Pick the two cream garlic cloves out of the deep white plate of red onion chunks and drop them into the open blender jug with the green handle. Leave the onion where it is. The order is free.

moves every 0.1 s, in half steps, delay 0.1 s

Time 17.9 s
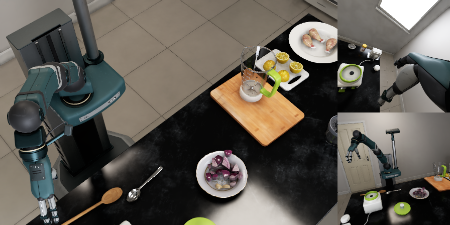C555 R421742354500600500513500401096t515488623i521606624m504606625e404742454

hold
Rm500498500
Ri498500500m500481499
Ri496500500m500456485
Ri495500500m501446462
Rm502461457
Ri498500500m502484470
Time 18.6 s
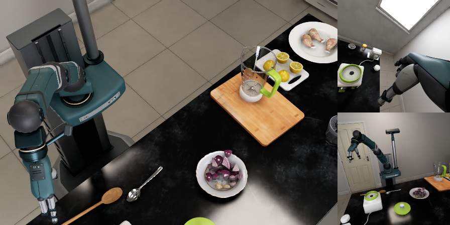C555 R421742354500600500513500401076t515488623i517605624m505552598e404742454

Rm501496488
Rm500499494
Rt500501500i500499500m500500495
R510500505496498500500t500512501i500489501m500500497
R523502514492494499500t500513501i500487501
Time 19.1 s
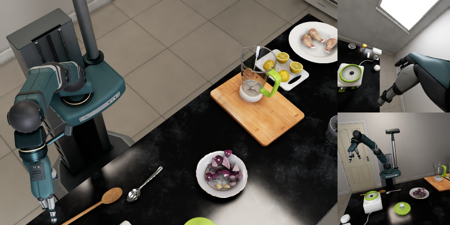C555 R421743354500600500513500401070t515489623i516603624m506544575e404742454

R546502529484490499500t500514501i500486501
R569508543476486496500t500513500i500486500
R585518552472482494500t500513500i500487500
R590524556470480494500t500513500i500488500
R592532555469480492500t500511500i500488500
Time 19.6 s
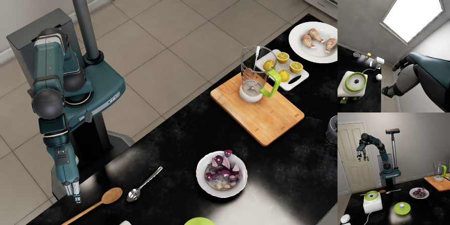C555 R437745362504598482524481405036t515511624i516580625m506544575e404728477

R594540555469480490500t500509500i500488500
R594544555471478490500t500509500i500495500
R592548555473478490500t500504500
R591554552477478490500t501507498i501491498m500500499
R589556550479480490500t500503500i500497500m500499500
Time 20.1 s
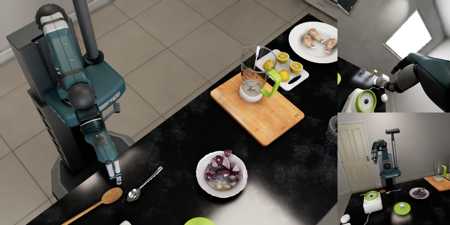C555 R460756375517589458538455419017t515524624i516569625m506544575e401723499

R589558548482480493500t500509498i500491498m500500499
R587562546484480493500t499498501i499502501m500500501
R585564546488480493500t499498501i499503501
R583566546490480495500t500497501
R583568546490480495500
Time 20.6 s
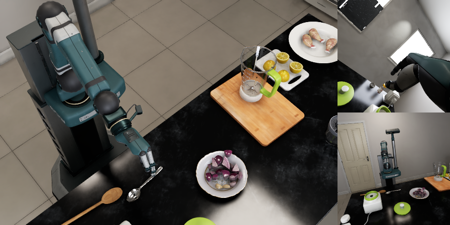C555 R480769386530581450547442433012t515527624i515565625m506543575e401723501

R581570544490482493500m500500499
R579570544492482493500
R577572544492482495500
R577574544494482498500
R577574542496484498500
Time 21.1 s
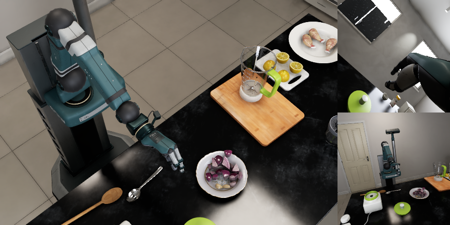C555 R502789398542575449555434448013t515527624i515566626m506544574e409724495

R575576541496484498500
R573576541496484498500
R573576541498486498500
R571576539498486498500
R564570535498488498500
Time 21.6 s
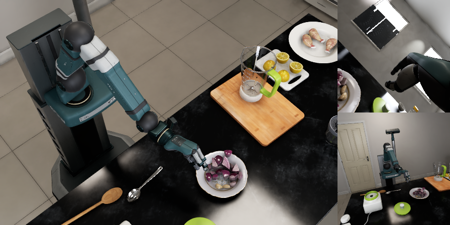C555 R520807408549573453560432457013t515527624i515566626m506544574e423730485

R556556530498490498500
R542540525498492498500
R527528518
R515516511500496500500
hold
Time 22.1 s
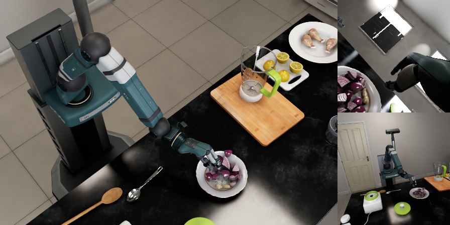C555 R533821415554572456562431463013t515527624i515566626m506544574e436737480

hold
hold
R506502496504500500500t500499500i500501500
R515504493510502501500
R523508488520502503500
R529510486526504504500
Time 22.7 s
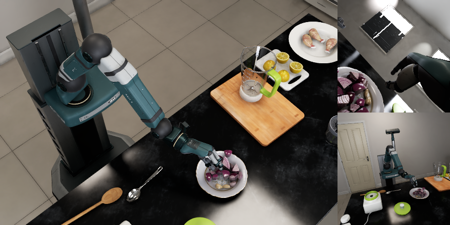C555 R535822415554574458562432461014t515526624i515567626m506544574e437738479

R529512486532506504500
R529514486534508506500
R527516484534508506500
R525518486532510506500
R521520487528510506500
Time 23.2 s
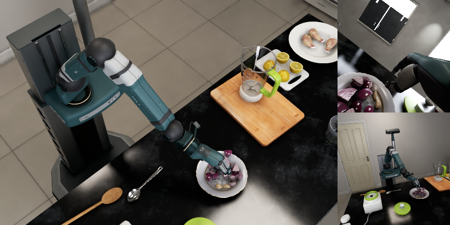C555 R542826412548585478563449441014t515526624i515567626m506544574e440741477

R515522491522508506500
R508520495514506503500
R504516496508504501500
R502508498
hold
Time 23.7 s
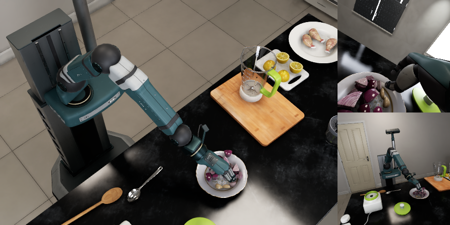C555 R546831410544589490560463430014t515526624i515567626m506544574e444745475

R500500500
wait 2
R500508500
R498518500
R498532500502502498500
R498540500502502496500
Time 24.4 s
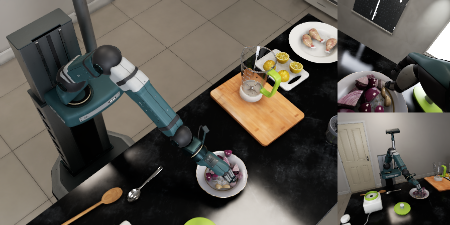C555 R546833410544589490560463429014t515526624i515567626m506544574e445746474

R500542500
R500538500
R500530500
R498524500
R498516500
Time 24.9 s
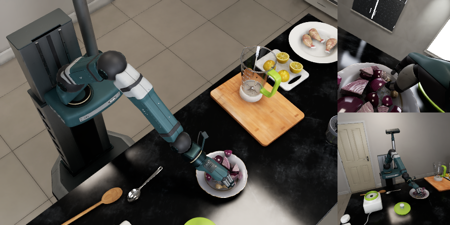C555 R546843410545589491559463428014t515526624i515567626m506544574e448750471

R500510498t500505500i500494500
R500506498498500496500
R498504498498502494500t500505500
R496502500496500494500t500503499i500496499
R498500500494500494500t500506498i501493498m500500497
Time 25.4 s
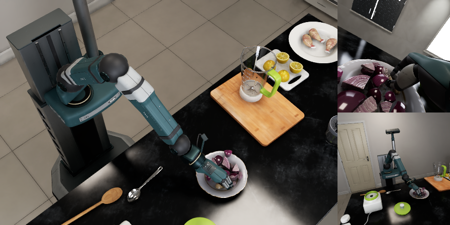C555 R546846410547588490557461428007t515531624i515562626m506543574e449752471

R498502500494500494500t500501499i500498499m500500501
R498504498494500494500t500504499i500496499m500500499
R498502496490500493500t500501500i500499500m500500497
R500500494487498491500
R501498492483498491500m500500497
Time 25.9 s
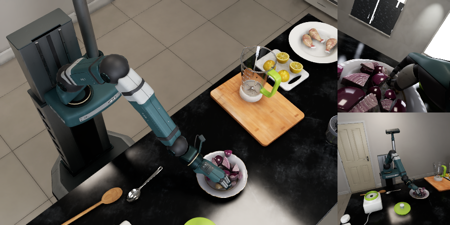C555 R545846409552584485555453431001t516534623i516557624m506544572e450752470

R501498490480496493500t499502500i500498500m500500497
R498500494486498495500t499503500
hold
hold
Rt499501500i500501500
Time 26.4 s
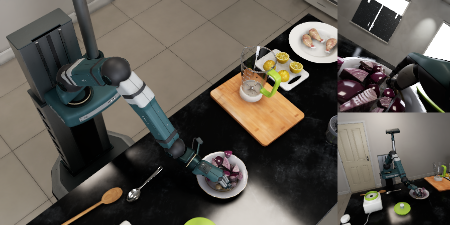C555 R545845408557579476553442438000t516535624i516555625m506544568e451754469

R502500498i500503500m500500501
R502500498500500502500t499499500i499504500m500500502
R502498500502500504500t499496500i499507500m500501503
R502498498502500504500t499494500i499508501m500501504
R502498498502500504500t499495500m500500502
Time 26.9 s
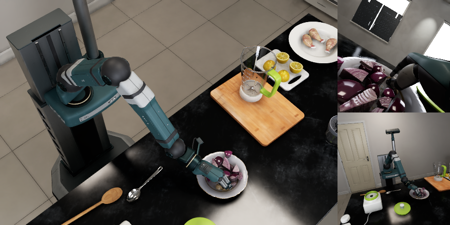C555 R545845408556579477554443438004t516533624i516560625m506544570e451754469

R502498498m500500502
R504498498500500504500
Rm500500502
hold
R500500500500500500500m500499501
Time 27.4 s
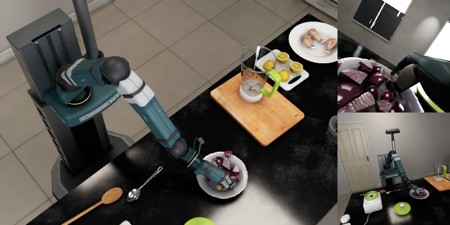C555 R546845407554581477556445438012t515528624i515565626m507544573e451754469

hold
Ri500499500
R498502500504502496500t500504500i500495499m500500499
R496504500506504494500t500502500i500498500m499500500
R496504498506504494500t500503499i500496499m500500499
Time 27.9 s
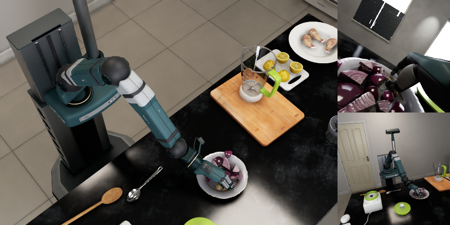C555 R546845407554581478556445437010t515529624i515564625m507543574e451754469

R496504498506504494500t501504499i501496499m500500497
Rt500500501i500501500m500500501
hold
Rt499498501
Rt499498500
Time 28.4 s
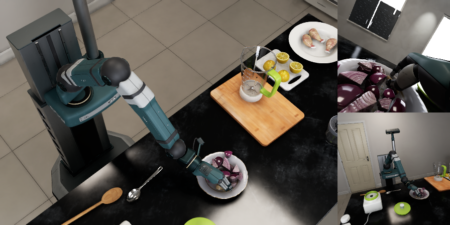C555 R545845407557580480552446434006t515531624i516562625m506543574e451754469

Rt500499500
hold
Rt500505500i500498500
R500500500500500498500t500506500i500496501
R498500500498500498500t500506499i500496500
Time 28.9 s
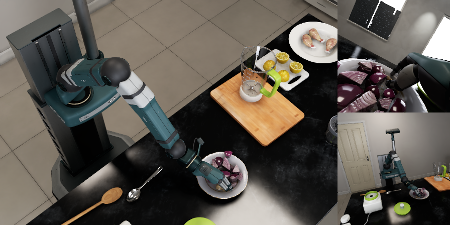C555 R545845407557580480552446434007t515531625i516563625m506543575e451754469

Rt500506500i501494500
Ri501494500
Rt500502500i501494500
Rt500501499i500498499m500500499
Rm500500498
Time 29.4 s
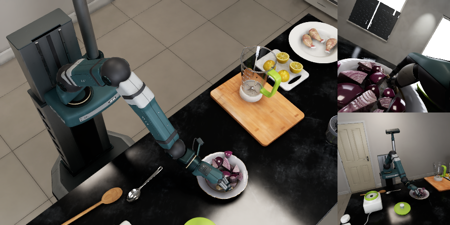C555 R545845407558579479552445434000t515537625i516556626m506543575e451754469

Rt500502499
R500500498t500503499i500498499m500500498
R498498496498500500500
R494496496496500500500t500502500i500498500
R494494494494500500500
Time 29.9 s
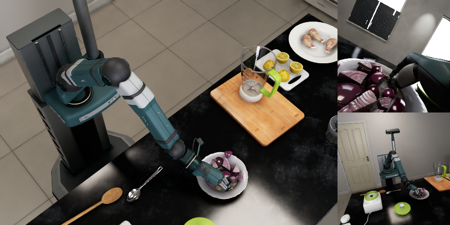C555 R545845407558579479552445434000t515538624i516556625m506544572e451754468

R497494492492500499500
R501494492492500499500
R503492492492498499500t500501500
R505492490496500502500
R505492490500500506500i500499500
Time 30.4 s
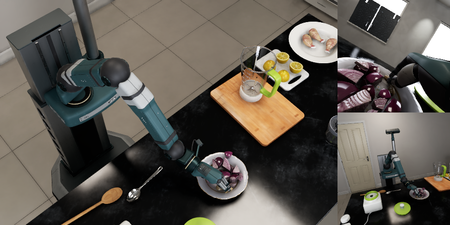C555 R545844405558577474552441438000t515539624i516554626m506544572e450754468

R507492492501500510500t500501500
R507490490505500512500
R507492490507500515500t499502500i500499500
R507492490509500517500
R509492491511500519500i500498499
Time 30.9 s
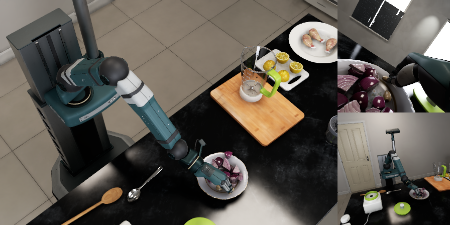C555 R546842403551583477557447437000t516539625i516554626m506544572e449753468

R509494489513500519500t500503499
R509496487513500519500
R509496487511500517500i500498500
R507498492507500511500
hold
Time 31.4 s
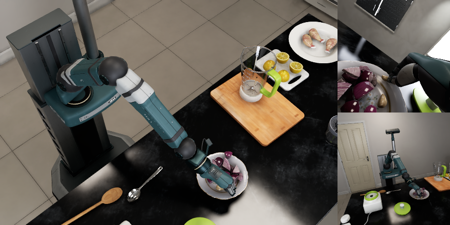C555 R548840400537592486565464433000t515541624i516554626m506544572e449753468

R500500500
hold
hold
R500502500500500498500t500503499i501497499
R498502502500502494500
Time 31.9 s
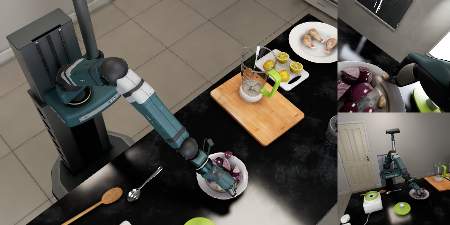C555 R548840400535593487565466432000t515541624i516553626m506544572e449753468

R496504506501506486500t500501499i500499499
R493506508502510478500t500497500i499504500m500500501
R493510508504512470500t500493500i499507500m500500502
R494510506504512466500t500493500i499507500m500500502
R496508506505512464500i499506500
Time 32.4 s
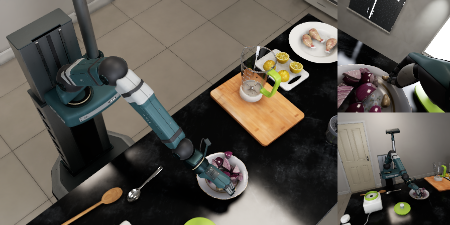C555 R547841401548587486555458428000t515538624i516556625m506543573e449753468

R496506504505510464500m500500501
R498506504507508464500i500501500
R498506502506506468500
R500504500503504480500
R500502500501502492500
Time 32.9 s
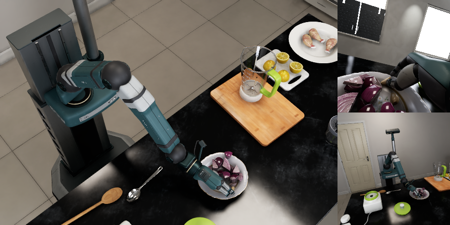C555 R547842402571569485534448422004t515533624i516561625m506544574e451757466

hold
hold
hold
R500502498
R502502496
R504500494
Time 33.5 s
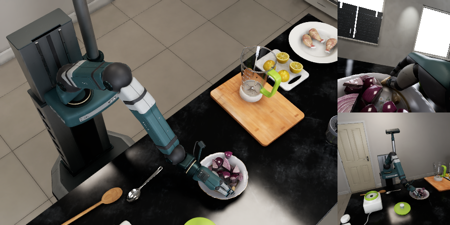C555 R547842402573566485532447421004t515533624i516561625m506544574e452758466

R506498494
R506496494
R504496496t499500501
R502496496
R498498496
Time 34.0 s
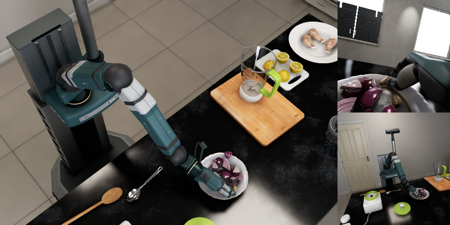C555 R549842401573566485532447421005t515533624i516561625m506544574e452758465

R496498498t500500499
R496500500
R498500500
hold
hold
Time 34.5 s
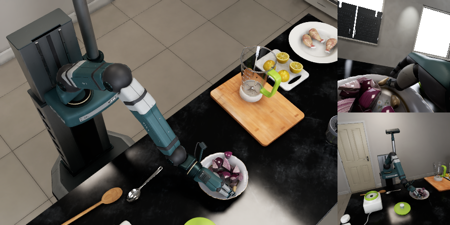C555 R548842401573566485531447421005t515533624i516561625m506544574e452758465

R502498502493496510500
R504498502485494519500
R506496504480492523500
R504498504480492523500t501498500i500502500
R504498504481490521500
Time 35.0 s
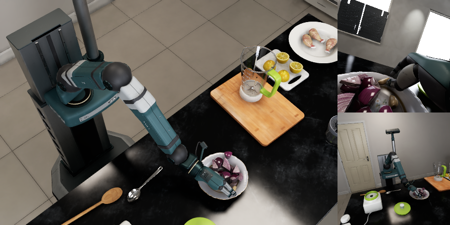C555 R548842401568571482538445426005t515533624i516561625m506544574e452757466

R504498502479490521500
R506498504479490519500
R506498504479490519500
R504498506477490516500
R504500506477490516500t499498500i499502500
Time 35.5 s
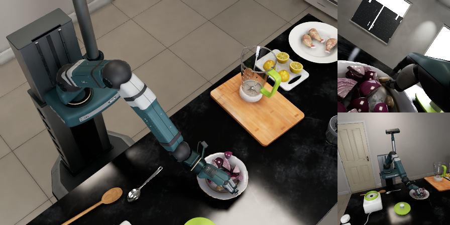C555 R549841402555579472556440443008t516531624i516563625m506544574e451756468

R503504508481490517500
R505504508487492519500
R505506510489492519500i500501500
R505506510489490519500
R505506510489492517500
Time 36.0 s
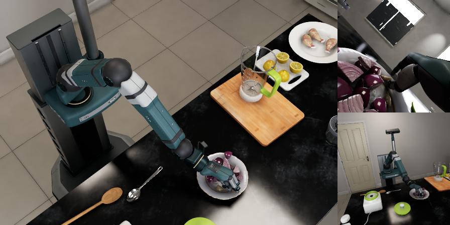C555 R550842403545581463570442458010t515529624i515564625m506544575e452755469

R503504510489492515500
R503504510489492511500
R503504510489494507500
R504504506494496504500
hold
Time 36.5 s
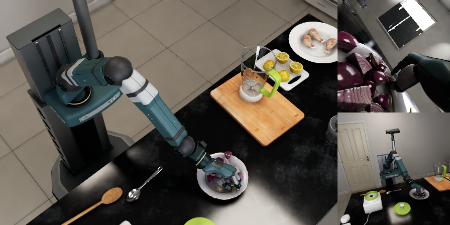C555 R551844406538582458579448469010t515529624i515564625m506544575e452755470

hold
hold
R504498498502500502500
R506496496504500504500
R508496497504500504500
R508496499504500504500
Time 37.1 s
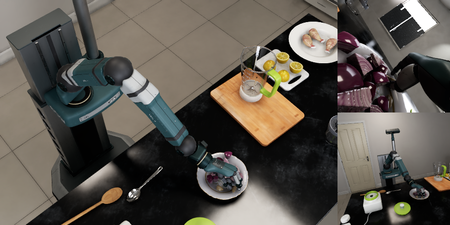C555 R551844406537583458580449469010t515529624i515564625m506544575e453755470

R508496499506500504500
R508496499506500504500
R504498498
hold
hold
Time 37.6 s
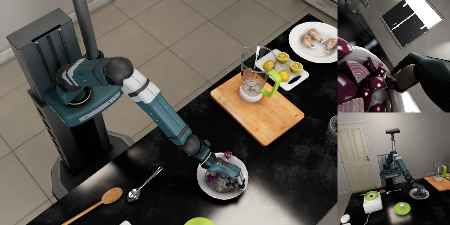C555 R553843405533586461582453467010t515529624i515564625m506544575e453756470

hold
hold
hold
hold
R504498500498498504500
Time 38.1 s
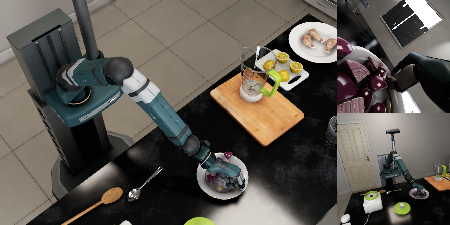C555 R553843405533586461582453467010t515529624i515564625m506544575e453756470

R508498501497496508500
R510498503495494510500
R508498503491492509500
R508498503491492509500
R508498503491492507500
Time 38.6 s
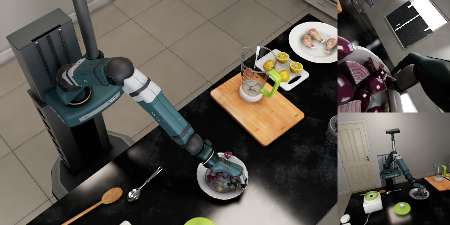C555 R555843406530586459586457472010t515529624i515564625m506544575e454756471

hold
R502498502498498502500
hold
hold
hold
